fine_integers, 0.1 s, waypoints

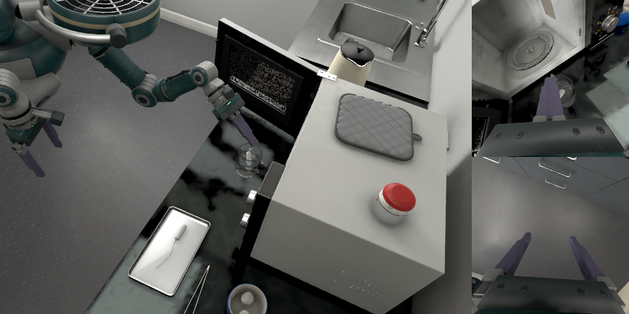R 292 48 132, -3 12 -99, 86 -51 -8, 80. L 374 568 130, 70 44 -57, 34 -90 -27, 0. Camera 945 189 843, -56 33 -76, 37 92 13
29151,4763,13166,-26288,-14958,-497,8000,37390,56773,12973,-24578,-2708,-11721,0

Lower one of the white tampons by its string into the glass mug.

29170,4793,13268,-26287,-14956,-503,8000,37389,56772,12573,-24585,-2709,-11702,0
